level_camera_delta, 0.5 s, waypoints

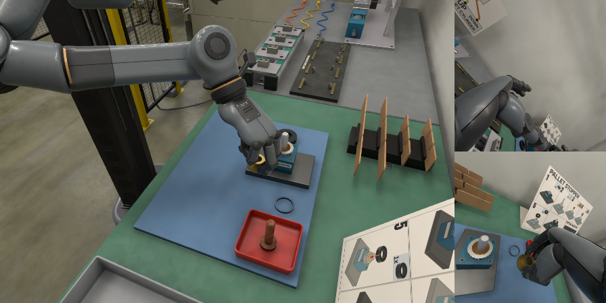R 48 401 397, 1 100 0, 64 0 -76, 22, tips 16 28 123, 25 66 125, 6 68 125, -13 42 57. L 83 224 1069, -6 -17 -98, -100 0 6, 96, tips 17 13 122, 29 -106 124, 6 -107 125, -18 -107 121. Base. Camera 1379, -2 69 72, 100 3 0

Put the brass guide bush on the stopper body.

R554459562500473500485t502517495i499491498m500489496r500500500 L500500500
